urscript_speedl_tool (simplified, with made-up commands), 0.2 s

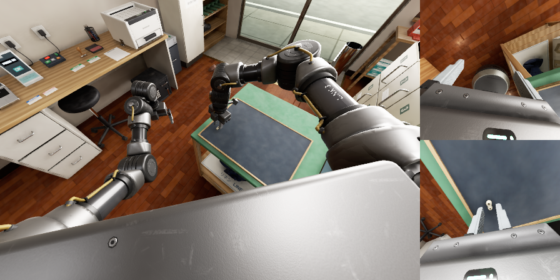R 46 614 460, 0 100 0, 67 0 -75, 27. L -262 591 454, 0 100 0, 98 0 20, 110. Base. Camera 661, 0 86 51, 100 0 0

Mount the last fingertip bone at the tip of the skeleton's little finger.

right: speedl(in_tool([0.000, -0.003, 0.070, -0.01, -0.01, -0.02]), a=5)
right: rq_move(193)
left: speedl(in_tool([0.000, 0.000, 0.000, 0.00, 0.00, 0.00]), a=5)
left: rq_move(0)
set_base([0.000, 0.000, 0.00])
